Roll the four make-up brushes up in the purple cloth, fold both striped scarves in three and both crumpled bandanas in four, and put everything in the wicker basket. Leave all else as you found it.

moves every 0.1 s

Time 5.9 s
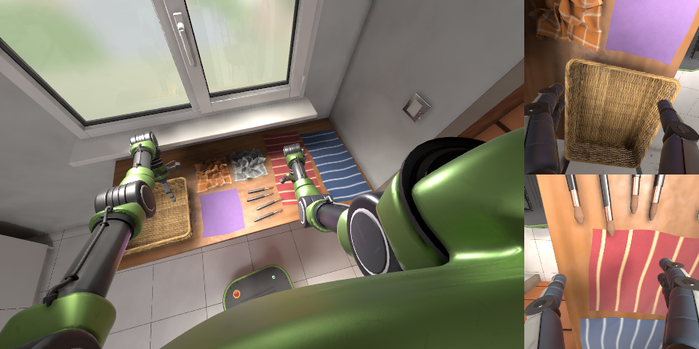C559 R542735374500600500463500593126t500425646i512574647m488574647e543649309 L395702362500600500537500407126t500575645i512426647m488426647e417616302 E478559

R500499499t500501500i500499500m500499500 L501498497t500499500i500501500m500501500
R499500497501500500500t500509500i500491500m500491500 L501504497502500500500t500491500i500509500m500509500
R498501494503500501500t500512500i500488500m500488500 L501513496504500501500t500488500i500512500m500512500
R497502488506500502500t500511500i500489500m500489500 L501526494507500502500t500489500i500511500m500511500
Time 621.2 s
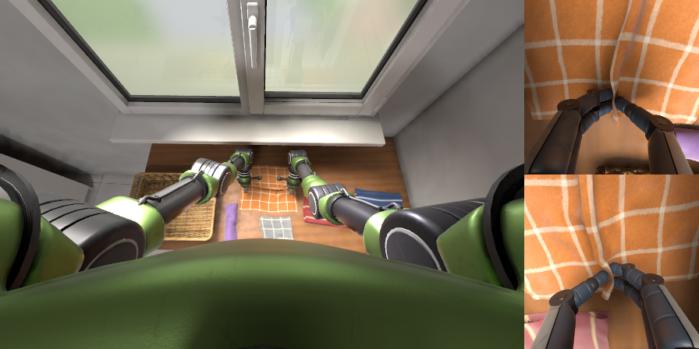C569 R539762337499600502504498600000t500488645i512504647m488505647e550649289 L479762339500600502496502400000t500512645i512495646m488495646e462639305 E500569

R500502499t500501500i500498500m500497500 Lt500497501i500505500m500505500
Rt500509497i500493497m500493497 Lt500501500i500501500m500501500
R500502498t500517492i500486493m500487493 L499501497t500492497i500507497m500508497
Rt500523488i500482490m500483491 L499501497t500483492i500514493m500514493
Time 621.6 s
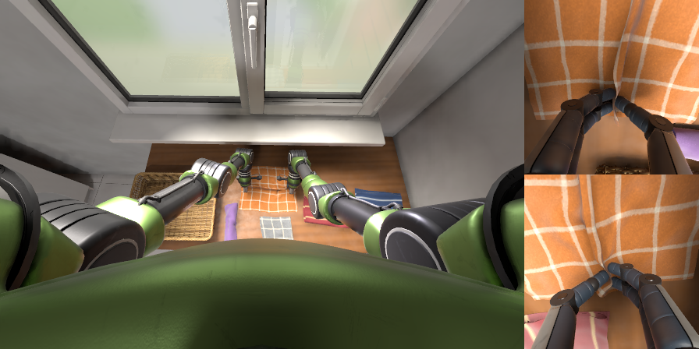C569 R539762337499600502504498600000t500488646i512503647m488504647e550649290 L479762340500600502496502400000t500512646i512496647m488496647e462639304 E500569

Lt500478489i500517491m500518491
hold
hold
hold
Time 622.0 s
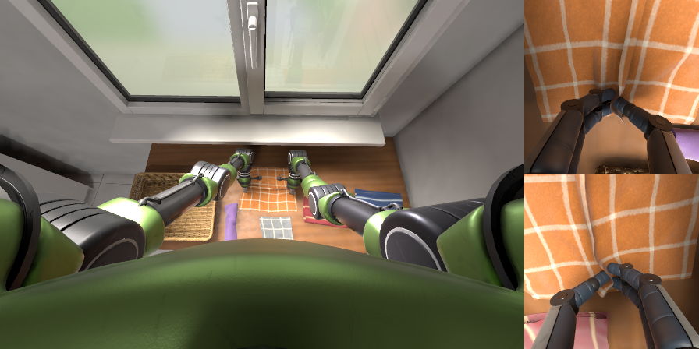C569 R539762337499600502504498600000t500489645i512502647m488503647e550649289 L479762339500600502496502400000t500510645i512497647m488498646e461640302 E500569

hold
R500502498 L499501497
hold
hold
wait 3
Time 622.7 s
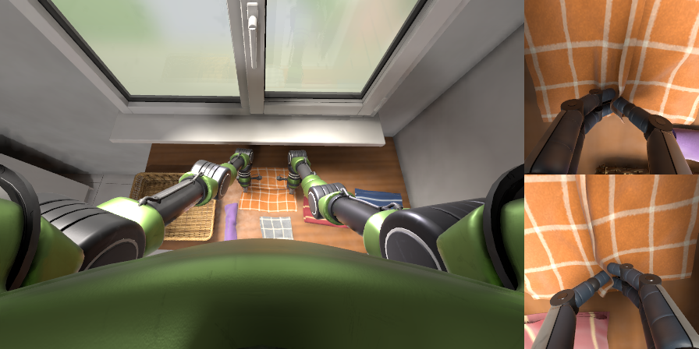C569 R539762337499600502504498600000t500489645i512502647m488503647e550649289 L479762339500600502496502400000t500510645i512497647m488498646e462640303 E500569

L499500497
hold
hold
R500501498 L499501497
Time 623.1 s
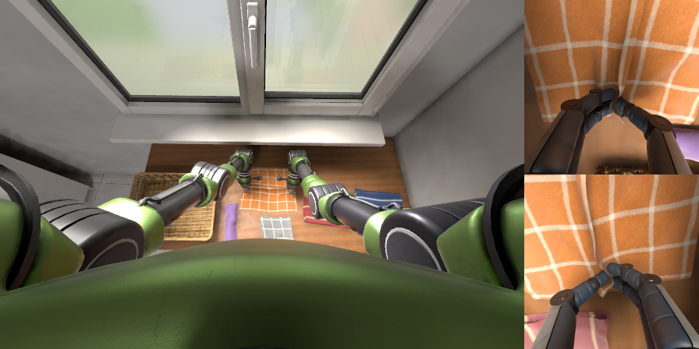C569 R539762337499600502504498600000t500489645i512502647m488503646e550649289 L479762339500600502496502400000t500510645i512497647m488498646e461641302 E500569

hold
hold
R500502498
hold
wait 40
